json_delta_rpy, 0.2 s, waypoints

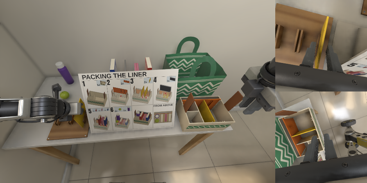R 307 -340 270, -1 -17 -98, -100 5 0, 15. L 397 285 100, 47 3 -88, 8 -100 1, 24. Base. Head 0 50. Camera 117 0 576, 64 0 -77, 0 -100 0

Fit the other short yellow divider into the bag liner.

{"right": {"position": {"x": 0.4, "y": 0.4, "z": -0.2}}, "left": {"position": {"x": 0.1, "y": 0.2, "z": 0.7}, "rotation": {"roll": 0.6, "pitch": 0.4, "yaw": -0.5}, "grip": 0.00}}
